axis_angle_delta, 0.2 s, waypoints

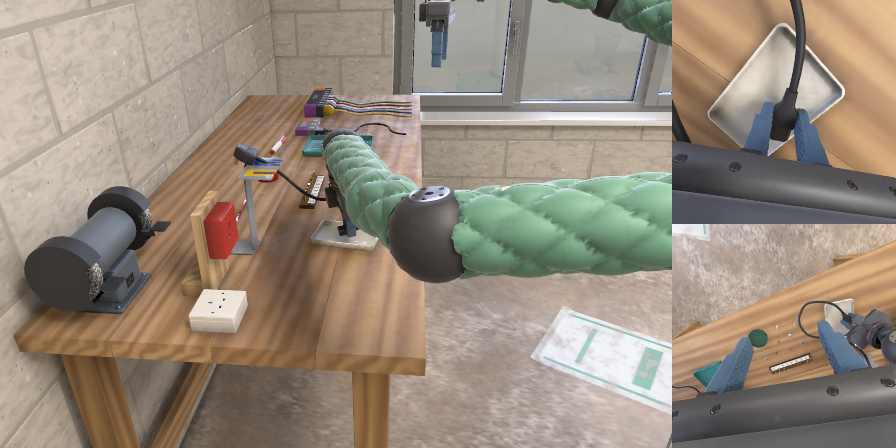R 710 -401 386, -1 0 -100, 0 100 0, 72. L 870 -208 42, 2 -21 -98, -51 84 -19, 24. Camera 540 866 647, 28 -84 -47, -95 -30 -4

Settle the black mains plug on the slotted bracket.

right position: 5.3 1.9 -0.9; rotation: -0.35 -0.94 -0.02 0.3
left position: -0.3 0.1 -1.1; rotation: 0.08 -0.01 -1.00 3.0; gripper: 0.0
